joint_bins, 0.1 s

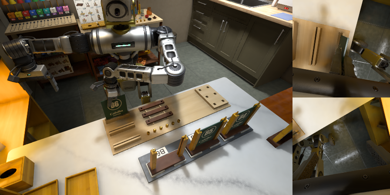R joints 109 103 -86 131 -78 110 -150, 249 -400 1032, 0 0 -100, 0 -100 0, 110. L joints 83 0 -95 113 -108 79 39, 269 -115 903, 8 -22 -97, -96 -26 -3, 2. Torso joints 399. Base. Camera 854 4 1512, -70 10 -71, 16 99 -1

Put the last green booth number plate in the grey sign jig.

128 128 128 128 128 128 128 255 135 129 138 129 138 134 126 1 128 128 128 128
